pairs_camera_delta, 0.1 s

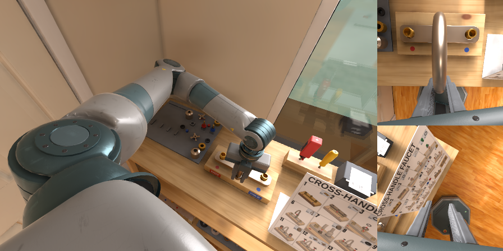R 488 275 301, 0 66 75, -21 73 -65, 40. L 187 196 665, 0 67 75, 92 29 -26, 23. Base. Head 47 48. Camera 816, 0 -67 -75

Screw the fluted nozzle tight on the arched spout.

R: position x=+0 y=+0 z=+0 | L: position x=+0 y=+0 z=+1 rotation rx=+0.0 ry=-0.4 rz=-0.3 grip=+15 | base forward=+0 left=+0 turn_left=+0.0
